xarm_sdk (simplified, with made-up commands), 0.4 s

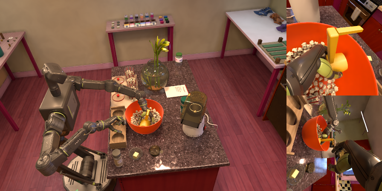R 472 -237 1167, 71 -7 -70, 34 91 25, 42, tips 15 19 124, 24 75 125, 6 76 125, -10 40 66, -21 39 59. L 613 -80 998, -40 -62 -68, -92 25 31, 67, tips 17 -6 125, 21 -88 126, 4 -89 125, -13 -90 121, -28 -85 109. Base. Camera 671 -1177 2267, -3 75 -66, 100 -2 -7
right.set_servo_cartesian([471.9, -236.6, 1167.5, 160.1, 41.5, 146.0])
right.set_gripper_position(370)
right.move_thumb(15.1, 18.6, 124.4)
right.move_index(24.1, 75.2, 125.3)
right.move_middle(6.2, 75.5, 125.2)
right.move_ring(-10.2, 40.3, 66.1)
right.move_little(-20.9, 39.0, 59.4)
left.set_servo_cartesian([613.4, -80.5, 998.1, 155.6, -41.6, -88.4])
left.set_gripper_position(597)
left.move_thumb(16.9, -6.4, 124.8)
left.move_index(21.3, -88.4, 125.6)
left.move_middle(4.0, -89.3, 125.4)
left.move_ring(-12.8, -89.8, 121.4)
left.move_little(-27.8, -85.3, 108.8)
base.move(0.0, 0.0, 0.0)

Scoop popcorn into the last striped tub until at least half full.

right.set_servo_cartesian([471.6, -236.7, 1167.6, 160.2, 41.6, 146.0])
right.set_gripper_position(374)
right.move_thumb(15.2, 18.0, 124.4)
right.move_index(24.1, 75.0, 125.3)
right.move_ring(-10.4, 40.4, 65.7)
right.move_little(-21.2, 39.0, 59.6)
left.set_servo_cartesian([611.8, -43.3, 969.0, 157.1, -36.8, -91.3])
left.set_gripper_position(467)
left.move_thumb(16.8, -37.6, 120.7)
left.move_index(20.9, -71.9, 125.4)
left.move_middle(4.3, -80.1, 124.6)
left.move_ring(-12.1, -86.5, 121.6)
left.move_little(-27.9, -85.3, 108.8)
base.move(-0.1, 0.2, 0.0)
